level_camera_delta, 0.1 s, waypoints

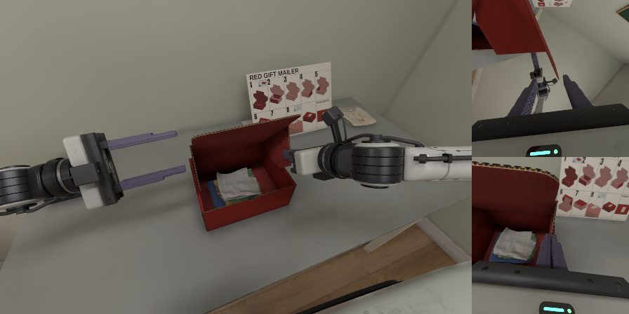R 149 379 380, -24 65 73, 96 4 28, 2. L -121 264 269, 94 0 33, -20 -79 58, 60. Base. Head -16 46. Camera 586, 0 72 70, 100 0 0

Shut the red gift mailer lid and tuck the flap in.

R500501500500499501498 L509500503500500500503 B500500500 E497501
